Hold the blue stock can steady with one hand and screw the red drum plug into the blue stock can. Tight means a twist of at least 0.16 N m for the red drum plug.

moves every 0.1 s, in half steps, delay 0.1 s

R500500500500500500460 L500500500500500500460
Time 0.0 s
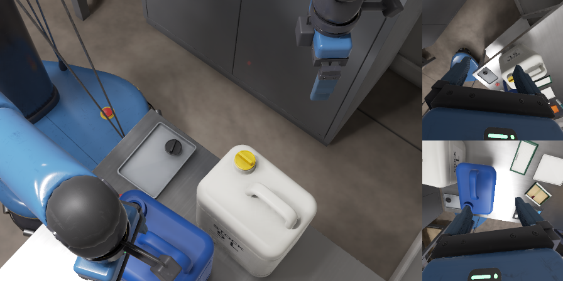C566 R471704294507600498471500404094e412673347 L544701373502600499503498400094e488670425

R502500501503502495460 L484502494495500497460
R503502502509506487460 L462508484485500490460
R503504502516510477460 L431516473478502485500
R504506505523514470460 L402522463475504483500
R504506505527516467467 L388526458477504484460
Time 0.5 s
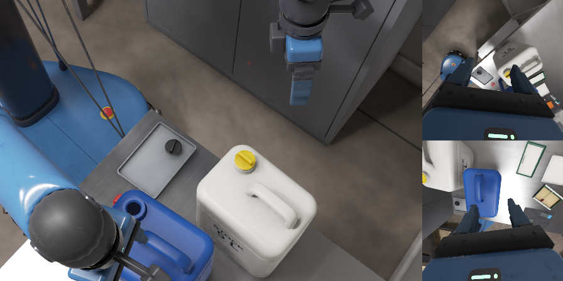C566 R472704294520598506466513407056e409674345 L533704368510599486501486401073e480679428

R505504503530516467500 L385528459483502486464
R508504503531516468500 L385528459488502489500
R509504504533514469500 L387528460491502492500
R509504504533512472500 L389530461493502493500
R507504504535512473500 L386530462494502494500
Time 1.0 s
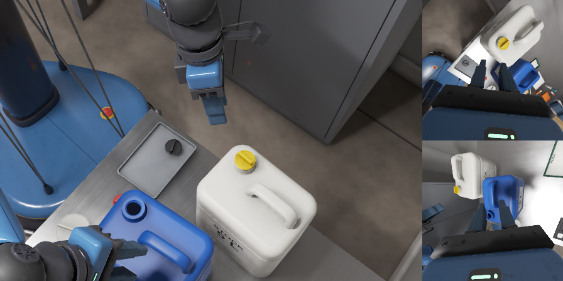C566 R474706295550582529463550422030e400677342 L502712356522594473497473404030e457694434

R505502503538512472500 L385528463499502494500
R505502503538510472500 L385526463502504497500
R503500502538508475500 L388528466506504499500
R503500502540508476500 L393528469511502502500
R505500503538506480500 L410522476513502506500
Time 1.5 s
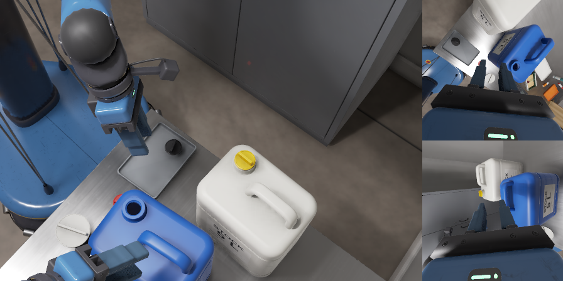C566 R475706296570553548472582450030e395677337 L470720346524593474493475403030e443697434

R504500501534506482500 L433518481514502507500
R502500501525504488500 L459510489511502505500
R500500500511502495500
R501498503501500498500 L499500502
R501498503
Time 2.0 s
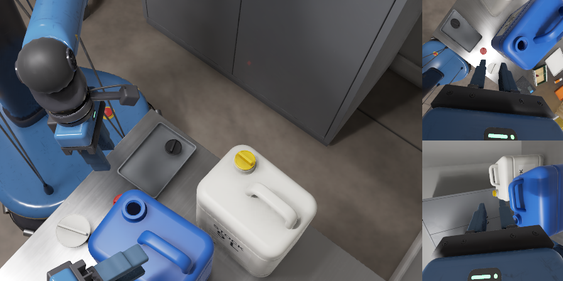C566 R476707296577532555481594472030e394673333 L457723342521596482493483402030e438694428

hold
hold
R500506500 L500504500
R500520500e500518500 L500518500e500518500
R500534500e500536500 L500536500e500536500
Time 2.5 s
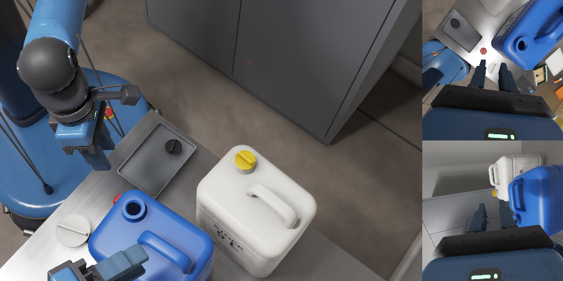C566 R476708296577532555481594471030e394673333 L457724342520596482493483402030e438694428

R500544500e501542498 L500546500e500544500
R500548500e501538498 L500548500e501542503
R500544500e501538498 L499544502e499540502
R500534500e500540500 L499534502e501538498
R500518500e498538503 L500518500e501532496
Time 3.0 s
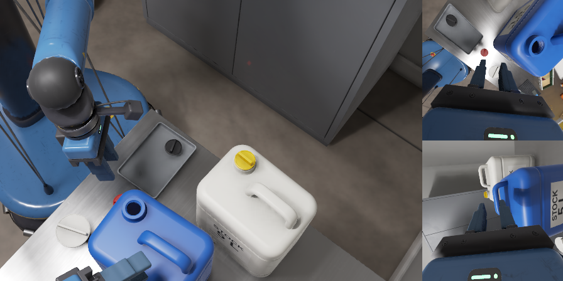C566 R476720296577532555481594471030e394683333 L457737342520596482493483402030e438705428

hold
hold
R499500502
hold
hold
L496530499494498498500
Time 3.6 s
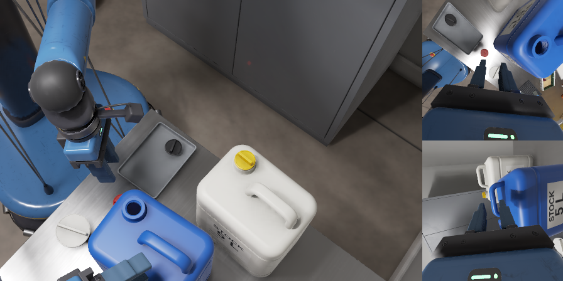C566 R476722296577532555481594471030e394688333 L457738342520596482493483402030e438709428

L494562498489496495500
L493592500494496494500
L493612500501496496500
L497616501508496496500
L504610501514496497500
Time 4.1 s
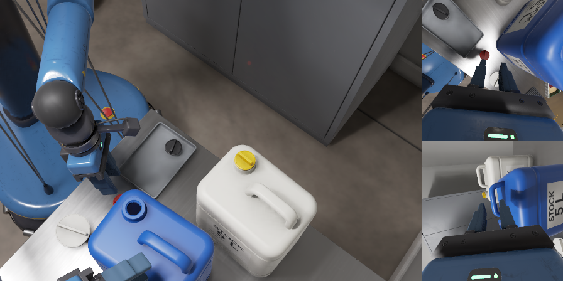C566 R476722296577532555481594471030e394688333 L456757342525595479495480402030e436712433

L506590499518496498500
L506570502520496499500
L503546502519498501500
L503528502513498502500
L501512503506500502500
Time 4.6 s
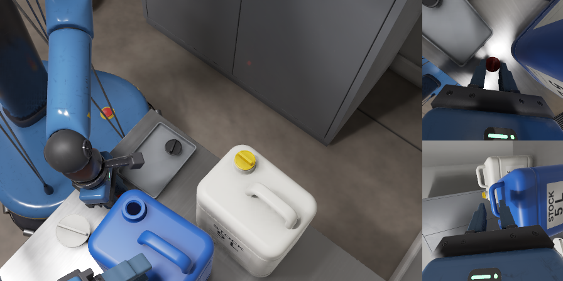C566 R476722296577532555481594471030e394688333 L457781342526596497498497400030e437705421

hold
L500498500500500500500
hold
L500500500
L500500500500500500470
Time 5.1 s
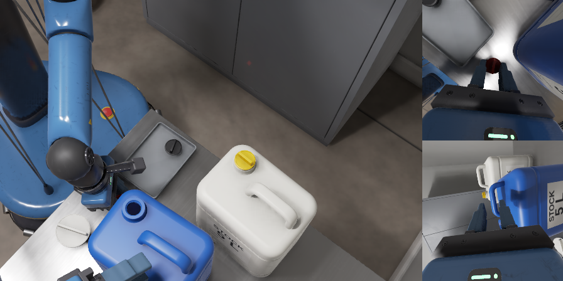C566 R476722296577532555481594471030e394688333 L457782342526597500499500400030e437702419

hold
hold
hold
hold
hold
R502500501 L499496502
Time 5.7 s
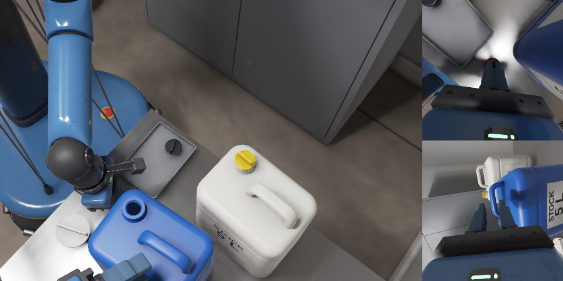C566 R476722296577532555481594471030e394688333 L457782342526597500499500400004e437702419

R514506512 L499482502498500499500
R528512523 L500464500494498498500
R538516530 L499444494487492498500
R539516528 L493426493481488499500
R530514523 L486408488481486499500
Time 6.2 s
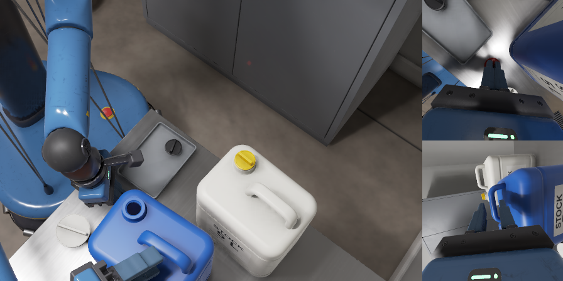C566 R482724300577532555481594471030e397689335 L457774341527596495501494400004e437706423

R520512516500502500485 L481394482484482499500
R509508508 L476386479490480501500
L475382480496480502500
R499500497 L481382478498480503500
L493384474501480503500
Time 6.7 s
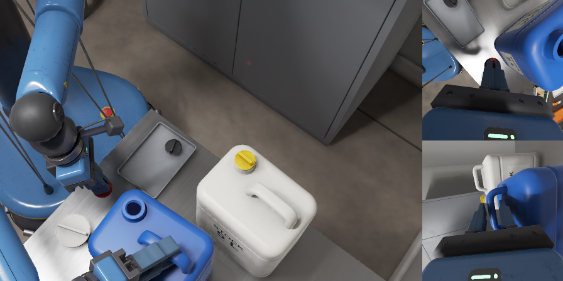C566 R486727304577532555481594471025e399689337 L452745337528595487518482403004e434706423

L522398467507480504500
L551420457511482505500
R500504500499500502494 L566448455516484506500
L569472462518486505500
L555488469517490504500
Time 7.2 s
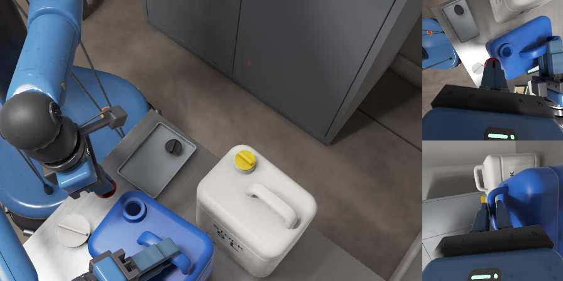C566 R486726304577532555482594472019e399689337 L460721328526597499535490407004e439688404

L536496479513492502500
L518498488
hold
hold
L501514498
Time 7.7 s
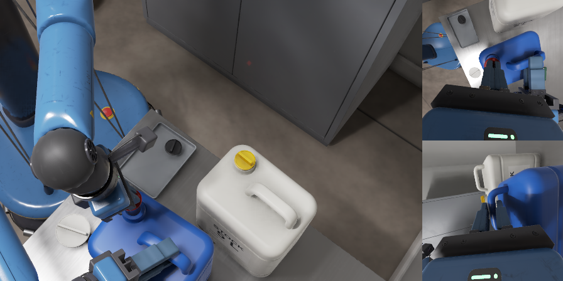C566 R486726304577532555482594472019e399689337 L469719323524597510541500409004e445673395

L501526498
L501526498
L499520497
L500516500
L500514500
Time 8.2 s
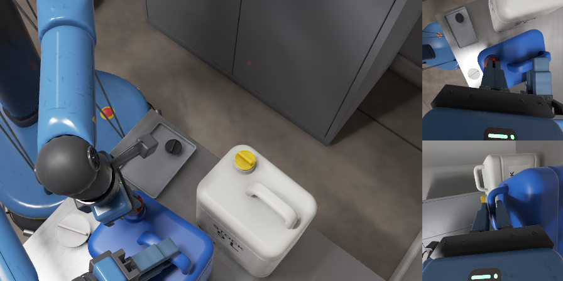C566 R486726304577532555482594472019e399689337 L469724322524597510541500409004e445674395

L500514500
L500510500500502500500
L500504500500516500500
R501504498499500502500 L500504500502532501500
L500504500502552501500
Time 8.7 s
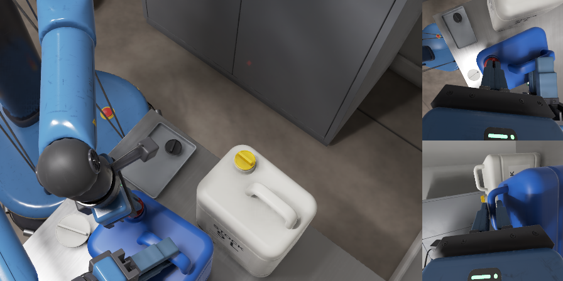C566 R486726304577532555482594472019e399689337 L469727322524597509537499407004e444675396

L500504500500568500500
L500504500500572500500
L500504500502572501500
L500504500502574501500
L500504500500574500500
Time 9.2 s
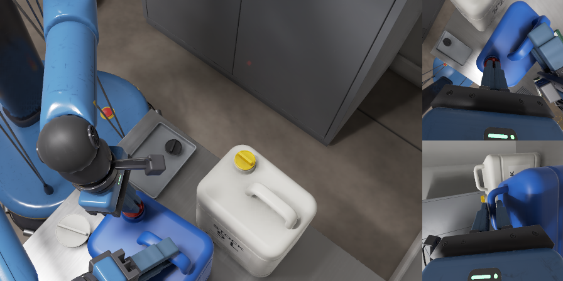C566 R486726304577532555482594472019e399689337 L469727322525597494478500403004e444686403

L500504500500574500500
L500504500503574499500
L500504500501574498500
L500504500500570500500
L500504500500544500500
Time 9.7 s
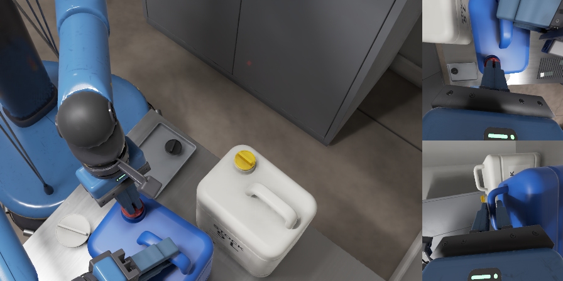C566 R486726304577532555482594472019e399689337 L469727322516596479420500440004e446693410

hold
hold
L500502500
L500500500500502500538
hold
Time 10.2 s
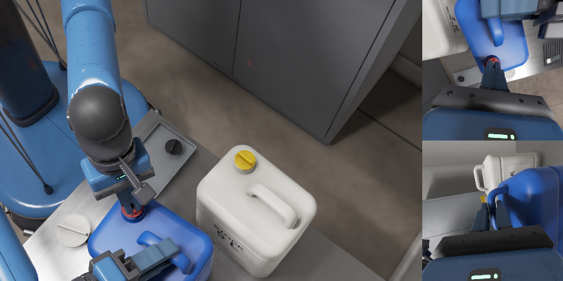C566 R486726304577532555482594472019e399689337 L469727322511596476410500456004e447694411

hold
hold
hold
hold
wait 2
L500498500505452503500
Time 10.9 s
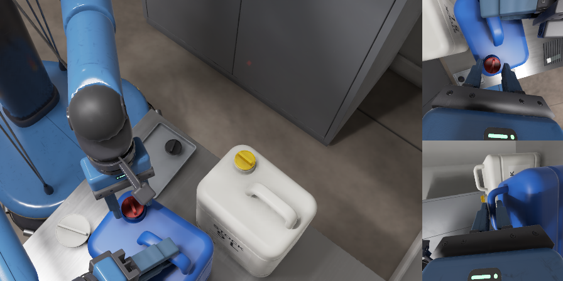C566 R486726304577532555482594472019e399689337 L469727322511596476410500457042e447694411

L500498500508406506500
L498498499507394507500
L500500500504392508500
L500500500504392508500
L503502499502392508500
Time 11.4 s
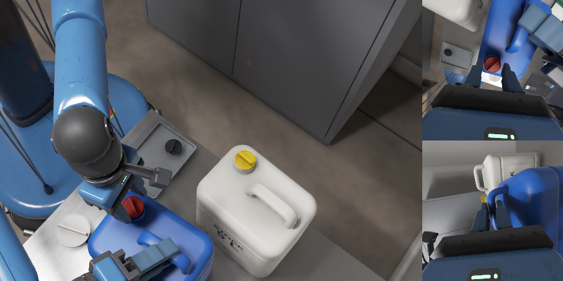C566 R486726304577532555482594472019e399689337 L469727322518598493465500406042e446686404

L503500499499390509500
L500500500496392509500
L500500500494392508500
L500502500494392508500
L501500498491392506500
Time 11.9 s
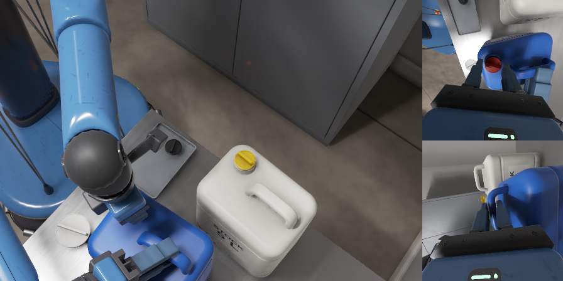C566 R486726304577532555482594472019e399689337 L469727322508599506564499423042e449675397

L501500498489392505500
L500502500491392503500
L502502501492390502500
L502502501494390501500
L500500500497392501500
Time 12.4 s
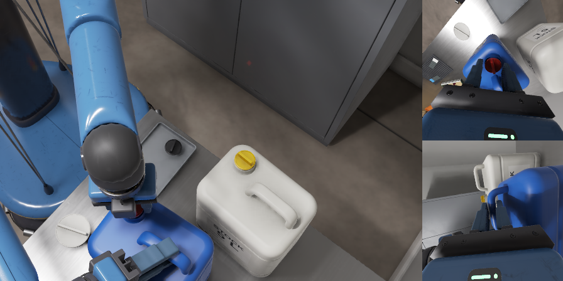C566 R486726304577532555482594472019e399689337 L469727322500600501599500517042e451678399

L498500499500392500500
L500502500500392500500
L501500498500392500500
L501500498500392500500
L501500498500392500500
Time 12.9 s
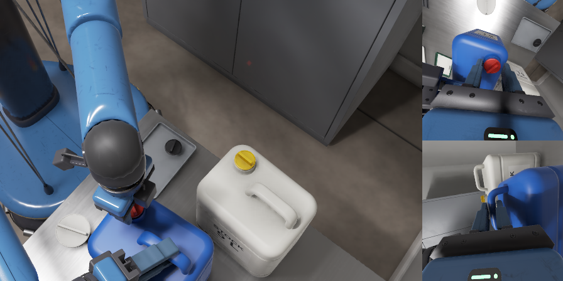C566 R486726304577532555482594472019e399689337 L469727322500600500535500594042e451679400

L500502500500392500500
L500500500500392500500
L500500500500392500500
L500500500500390500500
L500500500500392500482
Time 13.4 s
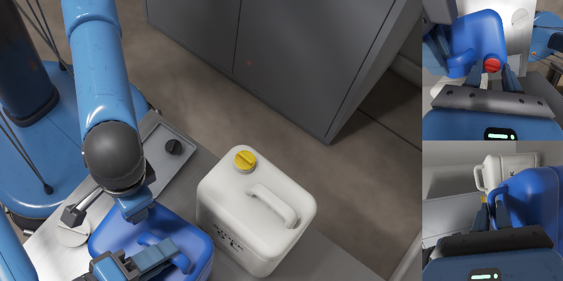C566 R486726304577532555482594472019e399689337 L469727322500600500436500577042e451679399

L500500500500392500500
L501500498500400500460
L503500499500438500460
L502500501500478500467
L500500500
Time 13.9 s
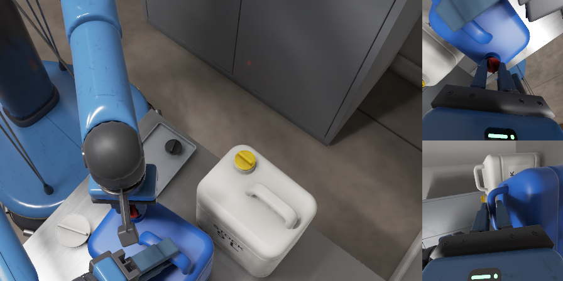C566 R486726304577532555482594472019e399689337 L469727322500600500400500499019e451679399

hold
hold
hold
hold
L499500502500548500504
L499500502500594500500
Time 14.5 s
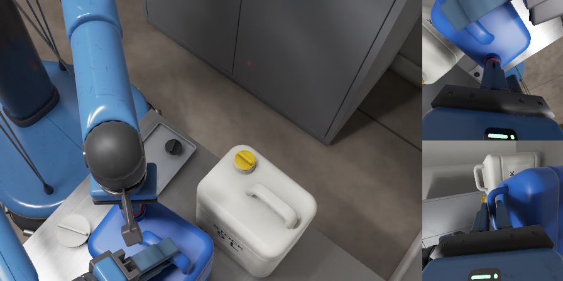C566 R486726304577532555482594472019e399689337 L469727322500600500400500502004e451679399

L499500502500610500500
L499500502500610500500
L499500502502610501500
L499500502502612501500
L500500500500612500500
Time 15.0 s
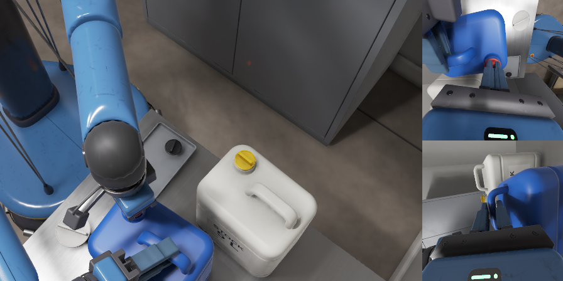C566 R486726304577532555482594472019e399689337 L469727322500600500450500587004e451679400

L500500500500610500500
L500500500500608500500
L500500500500608500500
L500500500500610500500
L500500500500608500500
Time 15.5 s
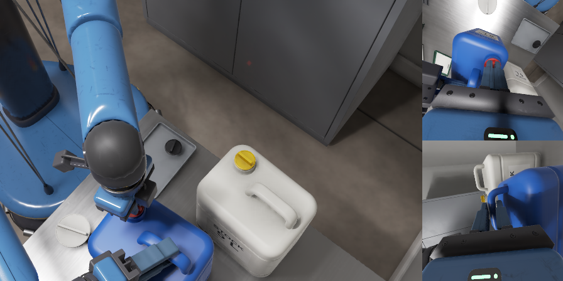C566 R486726304577532555482594472019e399688337 L469728323500600500551500586004e451679400

L499500497500608500500
L499500497500608500500
L498500499500610500500
L498500499500610500500
L498500499500608500500
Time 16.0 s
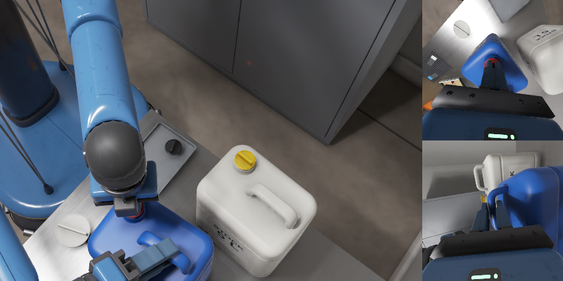C566 R486726304577532556482594472019e399688336 L469728322500600500600500499004e451679400

L498500499500608500500
L498500499500610500500
L498500499500610500500
L498500499500610500500
L497500501500608500500
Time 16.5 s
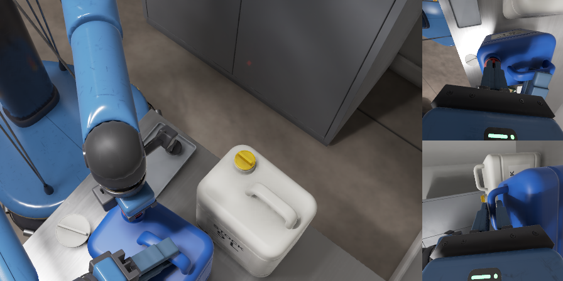C566 R486726304577532556482594472019e399688336 L470728322500600500549500413004e451679400

L497500501500608500500
L497500501502608501500
L497500501502610501500
L497500501500610500500
L496500502500608500500
